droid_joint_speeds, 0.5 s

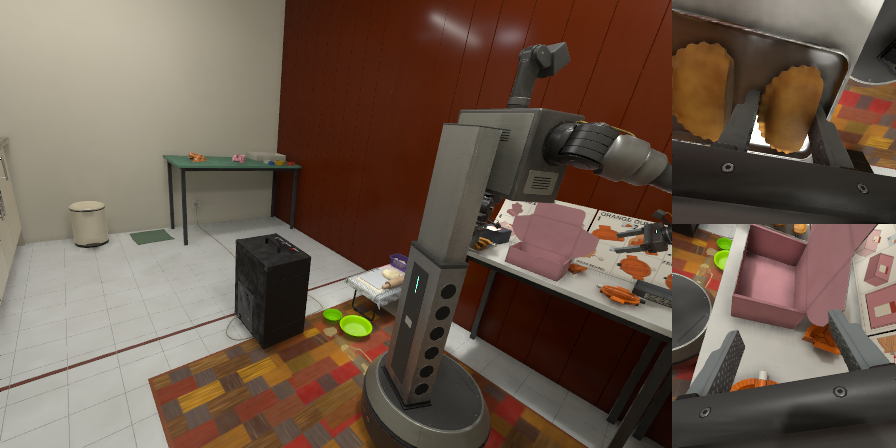R joints 71 34 -79 66 -69 41 -18, 555 -160 219, -24 80 -55, 69 54 48, 80. L joints 62 43 -114 122 -61 -39 98, 294 276 17, 0 0 -100, -91 -42 0, 44. Torso joints 852. Base. Camera -814 -879 514, 29 90 -31, 96 -26 12

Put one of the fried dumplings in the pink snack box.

[0.01, 0.00, -0.01, -0.01, 0.00, 0.01, -0.01, 0.27, 0.36, -0.23, -0.05, 0.25, -0.33, 0.14, 0.61, 0.61, -0.002, 0.000, 0.000, 0.000]
